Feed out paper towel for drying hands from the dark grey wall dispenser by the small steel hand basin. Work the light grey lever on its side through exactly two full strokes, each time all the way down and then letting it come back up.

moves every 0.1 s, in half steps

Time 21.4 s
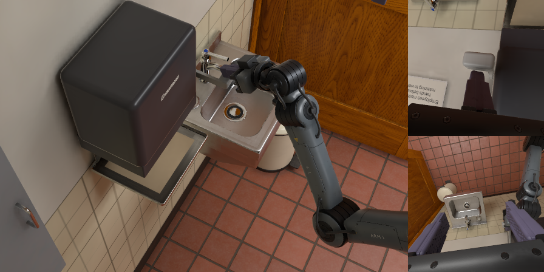C556 R597688471500600500453500412094e668653494 L517765479440556557431500427000e585793387

L496568501
L489576504
L482578509
L478570511
L478554511
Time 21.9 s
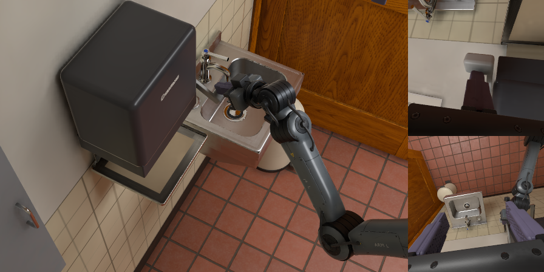C556 R597688471500600500453500412094e668653494 L514784481439555557431500427000e588798382

L485536508
L489522504
L493514503
L495510503
hold
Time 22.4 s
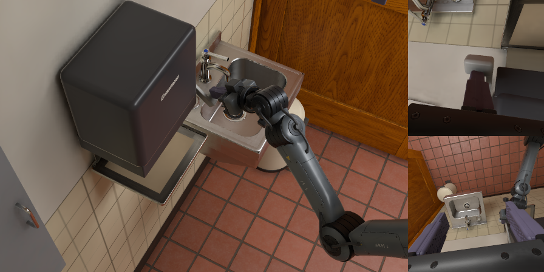C556 R597688471500600500453500412094e668653494 L511789482439555557431500427000e588798382

hold
L504496499
L511480494
L522452489
L527430486
L522416489
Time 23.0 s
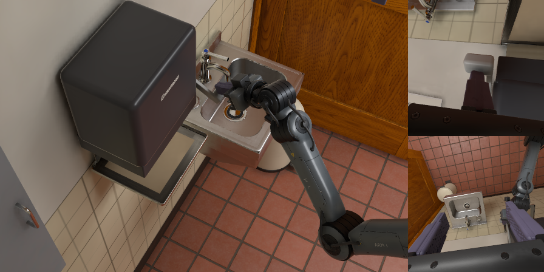C556 R597688471500600500453500412094e668653494 L515780480440556557431500427000e588798382

L515412492
L507420497
L502434498
L509446491
L524456480500500500540
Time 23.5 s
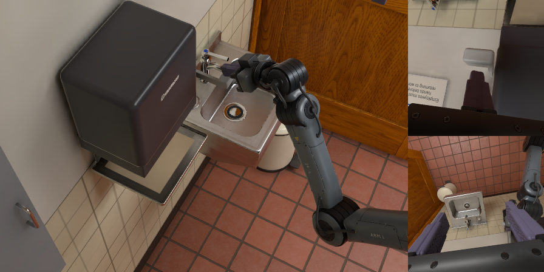C556 R597688471500600500453500412094e668653494 L518761478440556557431500427000e584792389

L540468464500500500540
L552478452500500500540
L559490447500500500540
L559496447500500500540
L557500450500500500540
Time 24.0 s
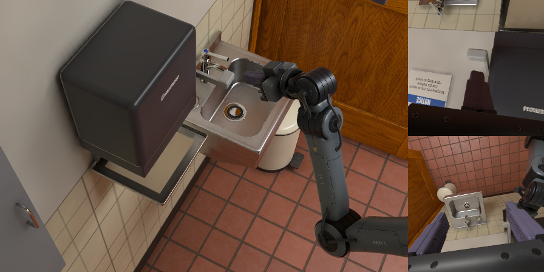C556 R597688471500600500453500412094e668653494 L532755465439555557431500427000e586796382

L549500457498500500540
L538502468498500500540
L526502476500500500540
L514502488500500500540
L505500497500500498540
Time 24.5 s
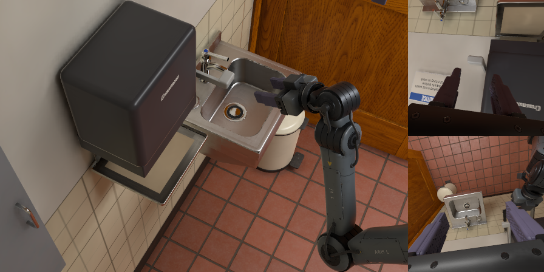C556 R597688471500600500453500412094e668653494 L541755457439555557431500427057e587800376

L500500500500500498538
hold
hold
hold
hold
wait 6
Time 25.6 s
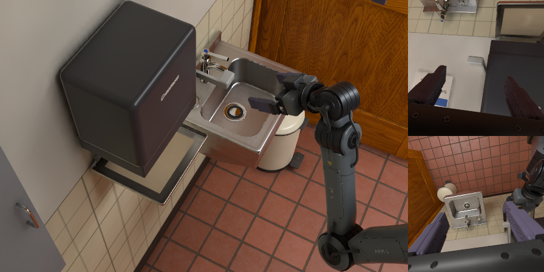C556 R597688471500600500453500412094e668653494 L541755457440556557431500427094e587800376

hold
hold
hold
hold
hold
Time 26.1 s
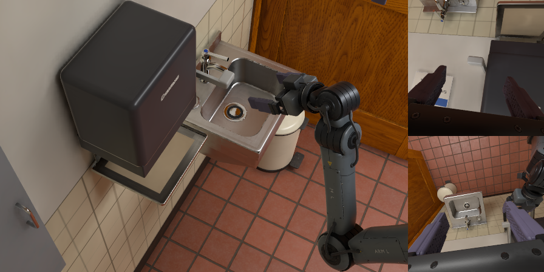C556 R597688471500600500453500412094e668653494 L541755457440556557431500427094e587800376

done
